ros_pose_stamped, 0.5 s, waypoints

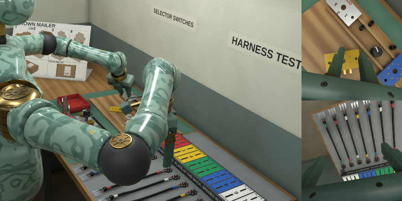R 380 -322 234, 0 0 -100, 0 100 0, 110. L 620 344 86, 40 32 -86, 60 -80 -2, 28. Base. Camera -77 -1044 764, 47 78 -41, 87 -49 6
right_pose: {position: {x: 0.3802, y: -0.3218, z: 0.2336}, orientation: {x: 0.002, y: 1.000, z: 0.001, w: 0.001}}
right_gripper: {position: 0.1100}
left_pose: {position: {x: 0.6195, y: 0.3445, z: 0.0859}, orientation: {x: -0.917, y: -0.302, z: -0.246, w: 0.091}}
left_gripper: {position: 0.0282}
base: {forward: 0.0000, left: 0.0000, turn_left: 0.000}

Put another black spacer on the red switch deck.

right_pose: {position: {x: 0.3803, y: -0.3219, z: 0.2335}, orientation: {x: 0.002, y: 1.000, z: 0.001, w: 0.000}}
left_pose: {position: {x: 0.7131, y: 0.3675, z: 0.0562}, orientation: {x: -0.953, y: -0.142, z: -0.266, w: 0.041}}
base: {forward: -0.0001, left: -0.0001, turn_left: 0.000}
